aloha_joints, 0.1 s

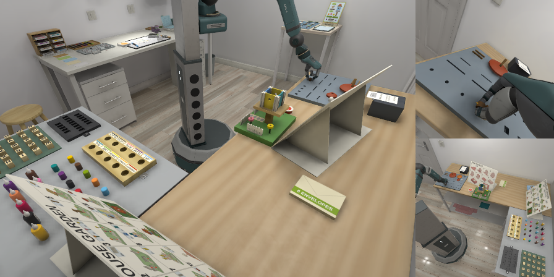R joints 49 67 85 -10 12, 502 -470 831, 11 7 -99, 53 -85 0, 2, tips 15 33 124, 16 56 126, 6 44 70. Torso joints 748. Base. Camera -473 -1398 1357, 26 74 -62, 94 -35 -2
[0.849, 1.164, 1.491, -0.172, 0.211, 0.02, 0.015, 0.033, 0.124, 0.016, 0.056, 0.126, 0.006, 0.044, 0.070, 0.748, 0.000, 0.000, 0.000]

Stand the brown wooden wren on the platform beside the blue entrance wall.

[0.841, 1.164, 1.483, -0.162, 0.080, 0.00, 0.015, 0.037, 0.123, 0.017, 0.052, 0.124, 0.006, 0.044, 0.070, 0.748, 0.000, 0.000, 0.000]
